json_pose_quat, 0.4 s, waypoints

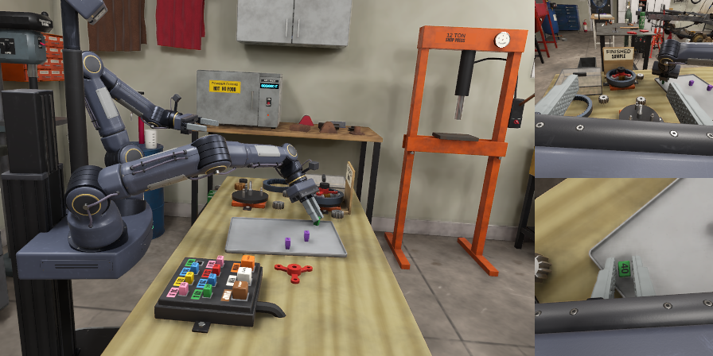R 716 -79 32, 47 -41 -79, -66 -75 0, 19. L 361 273 265, 94 -34 -7, -35 -94 -6, 110. Base. Camera 411 -1292 472, 11 96 -25, 99 -10 5
{"right": {"position": [0.716, -0.079, 0.032], "rotation": [0.115, 0.885, -0.332, 0.307], "gripper": 0.019}, "left": {"position": [0.361, 0.273, 0.265], "rotation": [0.100, 0.717, -0.148, 0.674], "gripper": 0.110}, "base": [0.000, 0.000, 0.000]}

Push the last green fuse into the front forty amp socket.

{"right": {"position": [0.716, -0.079, 0.038], "gripper": 0.000}, "left": {"position": [0.361, 0.272, 0.265], "rotation": [0.100, 0.716, -0.149, 0.674]}}
